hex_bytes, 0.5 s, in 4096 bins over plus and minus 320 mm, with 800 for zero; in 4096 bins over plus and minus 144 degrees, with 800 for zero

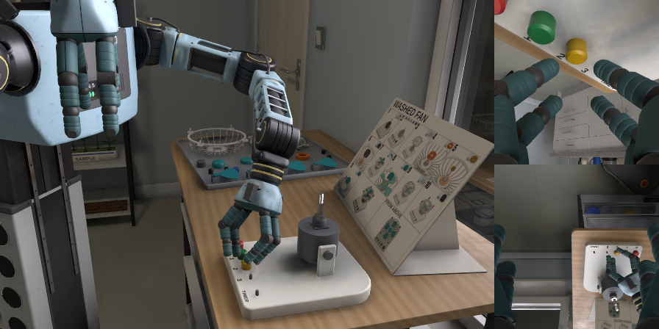R -174 112 485, 0 100 0, -25 0 97, 112, tips 19 -66 131, 19 66 131, -19 66 131, -19 -66 131. L -2 417 672, -28 86 -43, 85 1 -53, 27, tips 18 21 131, 19 -22 131, -19 -21 132, -19 21 131. Base. Camera 483, 0 34 94, 100 -1 0

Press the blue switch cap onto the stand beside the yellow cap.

80080080080080080000080080080080080080080080080080080080098866565C835803862C27800800800800800800800800800800800800800800800
